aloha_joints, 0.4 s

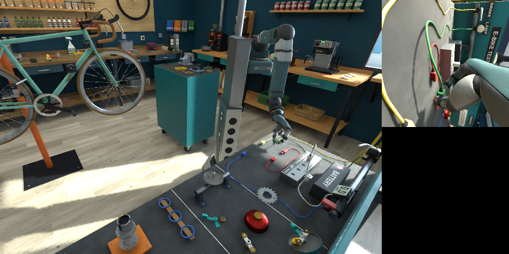R joints 94 71 102 -54 -58, 3 -599 49, -54 -51 -67, 63 -77 8, 4, tips 15 34 123, 16 60 125, 7 45 63. Torso joints 857. Base. Camera -509 -1416 597, 6 87 -49, 100 -6 2
[1.632, 1.232, 1.788, -0.940, -1.013, 0.04, 0.015, 0.034, 0.123, 0.016, 0.060, 0.125, 0.007, 0.045, 0.063, 0.857, 0.000, 0.000, 0.000]

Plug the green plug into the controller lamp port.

[1.653, 1.136, 1.765, -0.808, -0.730, 0.00, 0.016, 0.043, 0.121, 0.018, 0.050, 0.122, 0.007, 0.045, 0.063, 0.857, 0.000, 0.000, 0.000]
